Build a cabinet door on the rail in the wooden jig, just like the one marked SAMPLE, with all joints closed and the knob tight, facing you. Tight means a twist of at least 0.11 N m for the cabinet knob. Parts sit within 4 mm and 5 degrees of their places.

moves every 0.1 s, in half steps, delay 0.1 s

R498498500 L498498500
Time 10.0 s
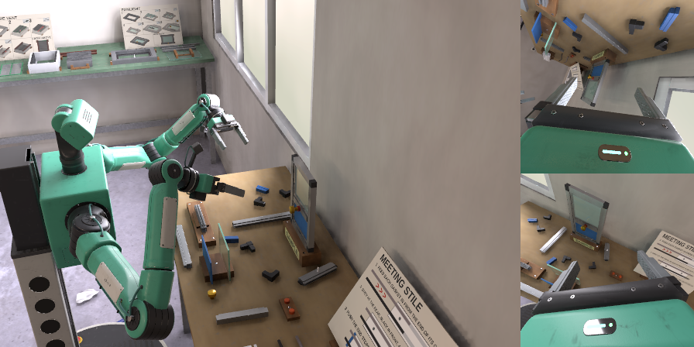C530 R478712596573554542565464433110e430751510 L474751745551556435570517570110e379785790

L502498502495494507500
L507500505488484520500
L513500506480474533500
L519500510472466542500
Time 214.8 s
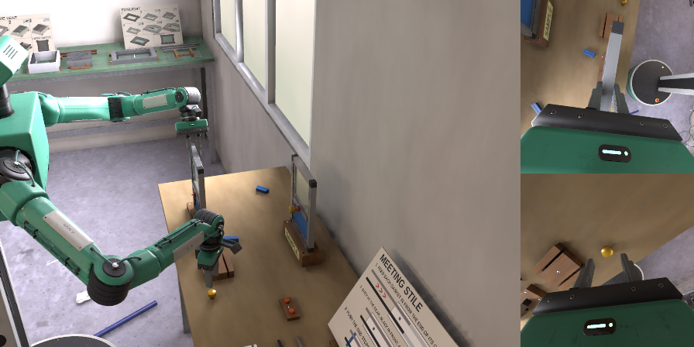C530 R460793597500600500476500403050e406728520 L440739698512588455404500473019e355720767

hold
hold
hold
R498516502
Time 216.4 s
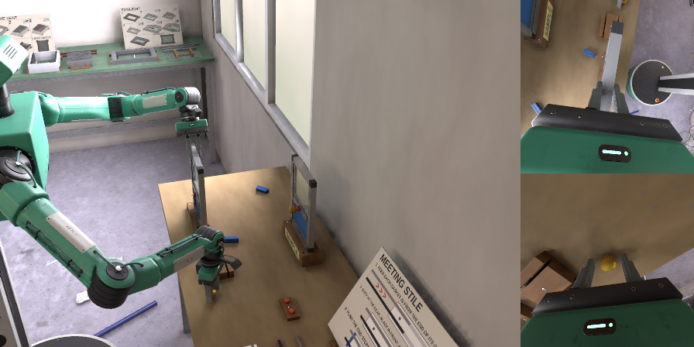C530 R460809597500600500476500403050e405733523 L440739698512588455404500473019e355719767

R498498500500500500460
R498498500500500500465
hold
R498494502
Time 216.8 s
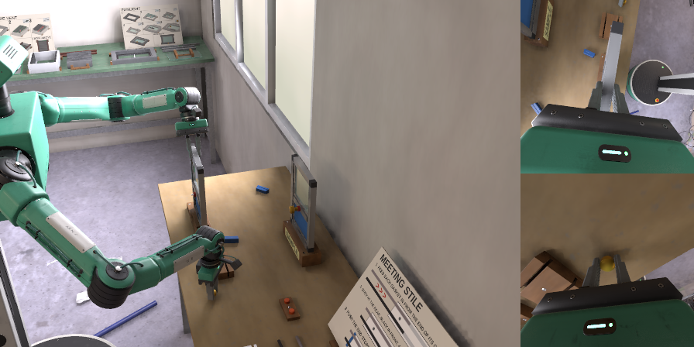C530 R460809597500600500476500403026e405733523 L440739698512588455404500473019e355719767

R498474502
R498454502
R498444500
R498448500
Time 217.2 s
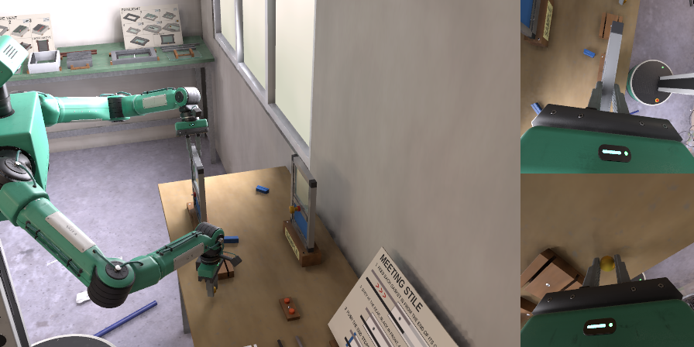C530 R460804598500600500476500403026e405732522 L440739698512588455404500473019e355719767

R498466500
hold
hold
R498498500
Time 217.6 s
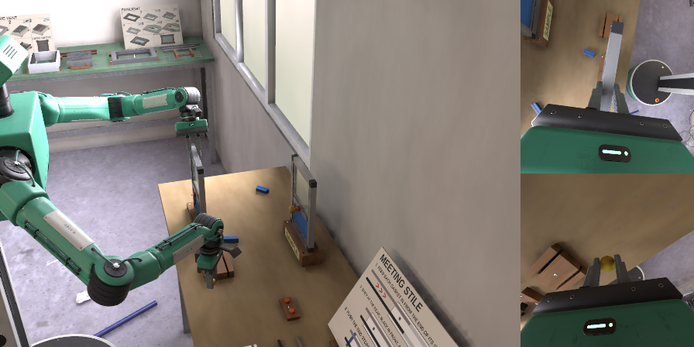C530 R460798597500600500476500403026e406729521 L440739698512588455404500473019e355719767

R493496503500500498500
R479492516501496492500
R459490535503490484500
R441484556504486476500
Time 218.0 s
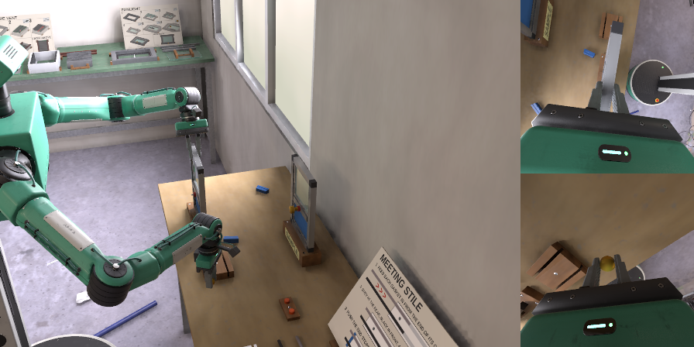C530 R458797599502600501477501403026e405729521 L440739698512588455404500473019e355719767

R431478575505484471500
R433476587505484471500
R438476594505484472500
R443474597505486474500
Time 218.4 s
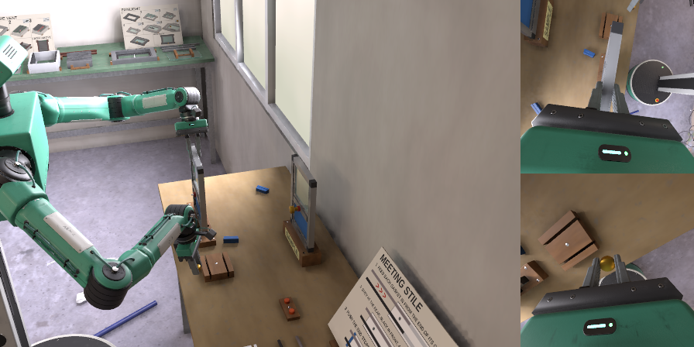C530 R445793613521598505489508401026e404732521 L440739698512588455404500473019e355719767

R447472600503486474500
R450472603503486474500
R454472605501486474500
R460472604501488474500
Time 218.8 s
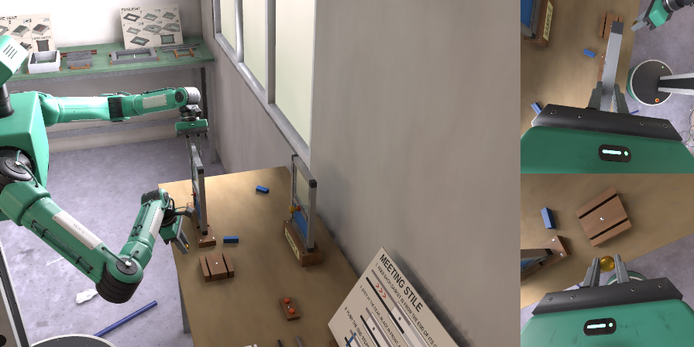C530 R434788634538592511501512401026e409738534 L440739698512588455404500473019e355719766

R464472605501488472500
R470472608501488472500
R474470609499488471500
R481468610499488471500
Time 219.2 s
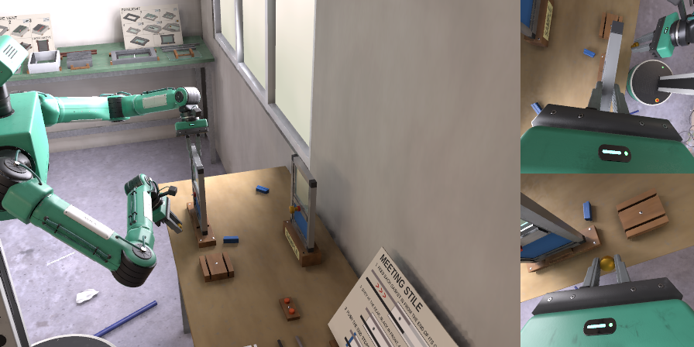C530 R427782656554583516512511401026e413742555 L440739699512588455404500473019e355719766

R487468612498488469500
R496468609498488467500
R503470604498488467500
R509474585497488471500
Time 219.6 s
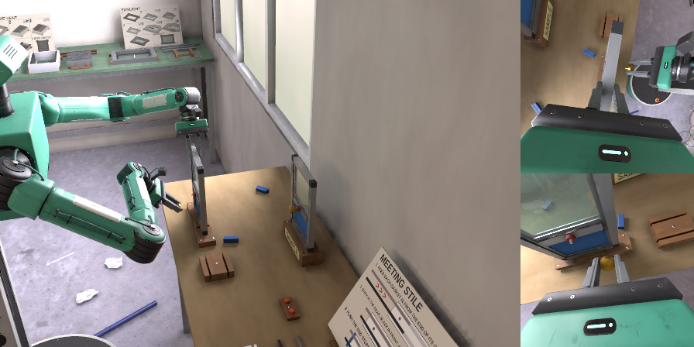C530 R424776679569569519522506403026e415741580 L440739699512588455404500473019e355719766

R511480561498492477500
R509488530498496487500
R505496507501498496500
hold
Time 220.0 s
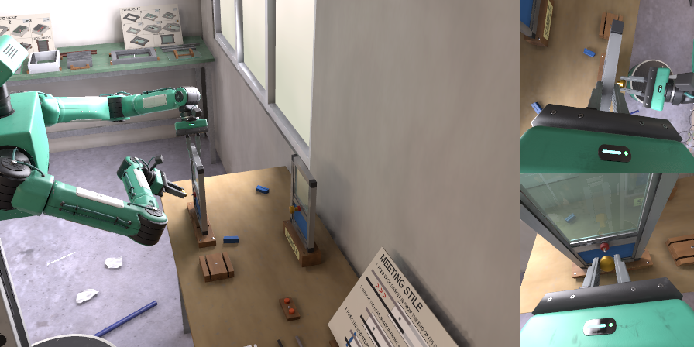C530 R426772694579558522527500404026e415738593 L440739699512588455404500473019e355719766

R499498496
hold
hold
hold
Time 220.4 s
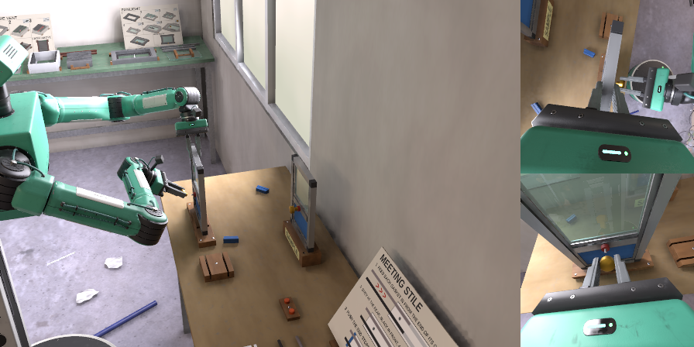C530 R427772694579557523528500404026e415738593 L440739699512588455404500473019e355719766

R499500496
hold
hold
hold
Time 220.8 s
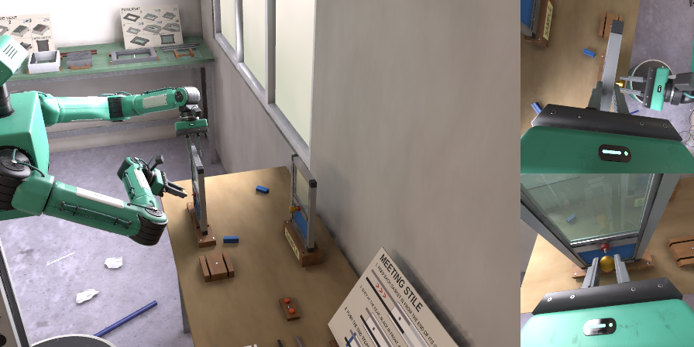C530 R427772693579557523528500404026e415738593 L440739699512588455404500473019e355719767

hold
hold
hold
hold
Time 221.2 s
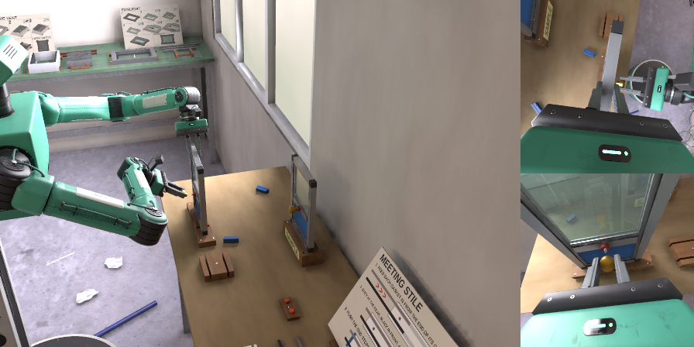C530 R427772693578557523528500404026e415738593 L440739699512588455404500473019e355719767

hold
hold
hold
R506500501
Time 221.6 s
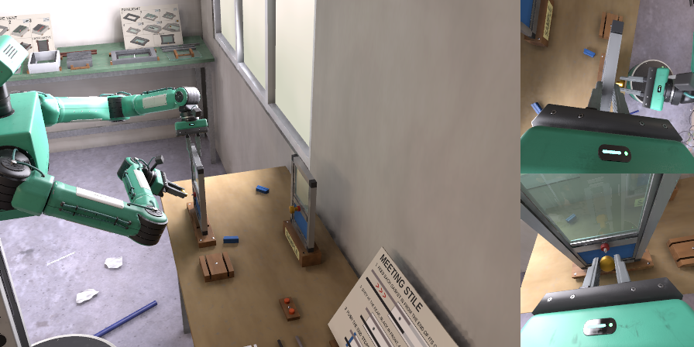C530 R427772693578557523528500404026e415738593 L440739699512588455404500473019e355719766

R515504507502500500500
R517502507
R512500502
R508498499
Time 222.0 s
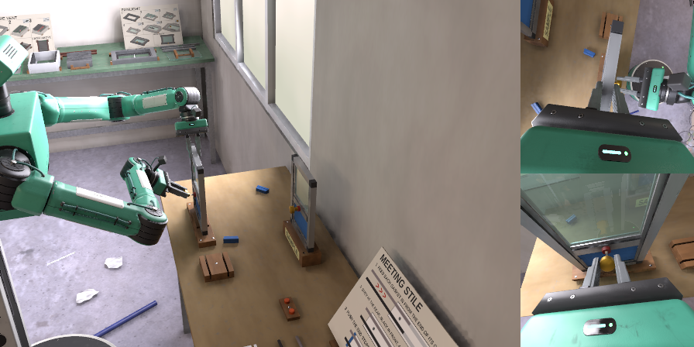C530 R429773695578558523528501404026e415738593 L440739699512588455404500473019e355719766

R506500499
R502502498500500498500
R500504498503500496500
R500506498504498491500
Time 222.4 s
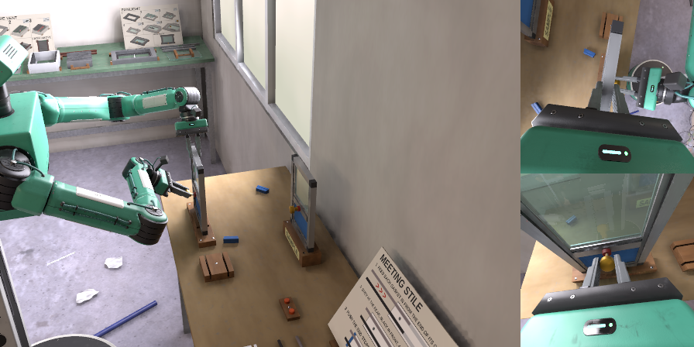C530 R430774695579557524528501404026e415738593 L440739699513588455404500473019e355719767

R502504498505498487500
R502504498506500479500
R502506498507500473500
R502506498508500469500
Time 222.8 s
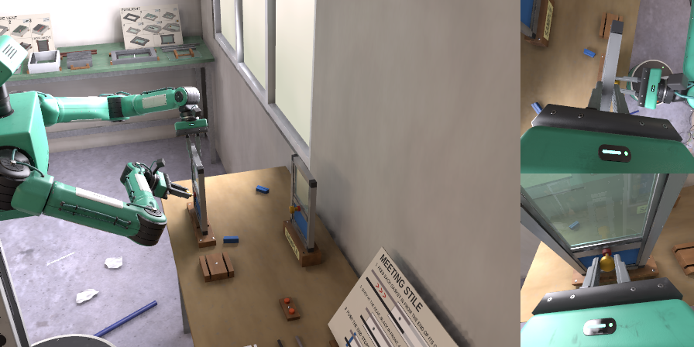C530 R430774695584548526529502404026e414739593 L440739699513588455404500473019e355719766

R504506499510500469500
R506504499510500469500
R506504499507500471500
R508504499508500469500
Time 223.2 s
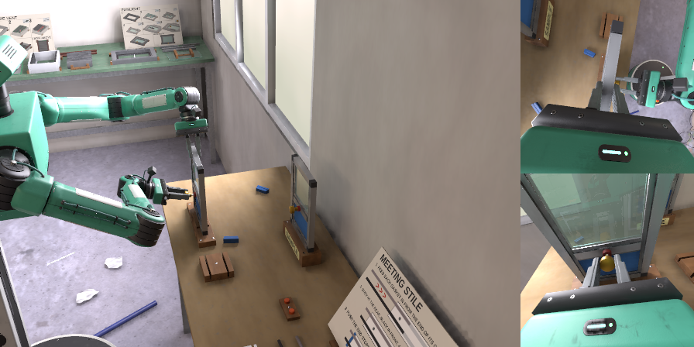C530 R430775695592527528529502404026e412741594 L440739699513588455404500473019e355719766

R508504499510500469500
R510504500507500475500e493504515
R508504499506500481500e495500515
hold
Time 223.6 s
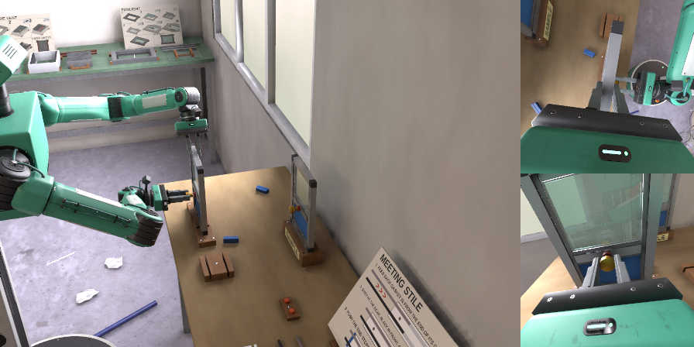C530 R431775695596505529529501404027e411743597 L440739699513588455404500473019e355719766

R498500498501500496500
R500500498
hold
hold
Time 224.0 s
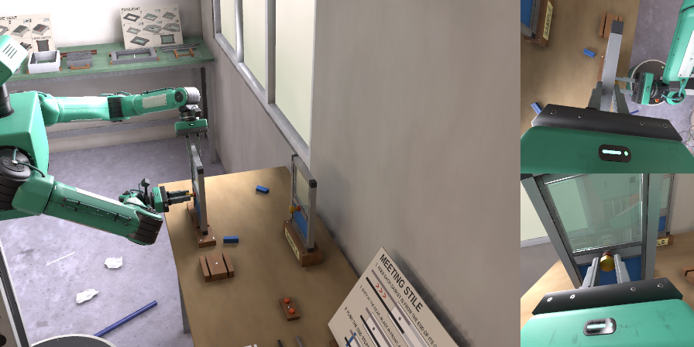C530 R431776696596500528528501404026e410743598 L440739699512588455404500473019e355719766

hold
R498500498504500501500
R498500498523500506500
R498500498546498513500
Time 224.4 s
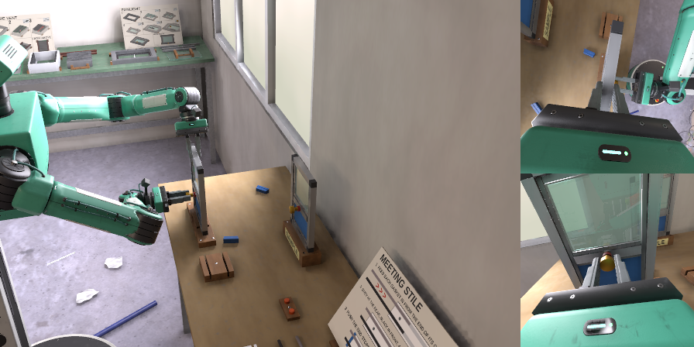C530 R431776696596500528528502404026e410743598 L440739699512588455404500473019e355719766

R498502498571500521500
R498502498589500527500e473546479
R498502498598500529500
R498504498600502531500
